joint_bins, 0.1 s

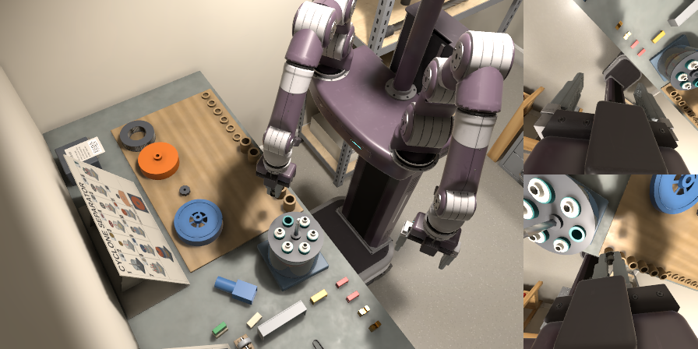R joints -34 20 43 81 -1 36 1, 393 35 221, 1 -1 -100, 56 -83 1, 13. L joints 52 4 15 126 0 34 -20, 233 412 320, 0 1 -100, 53 -85 0, 94. Torso joints 848. Base. Camera 805 601 1313, -31 -47 -82, -85 53 1

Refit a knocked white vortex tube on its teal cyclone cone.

122 135 124 121 127 132 129 0 128 128 128 128 128 128 128 255 128 128 128 128
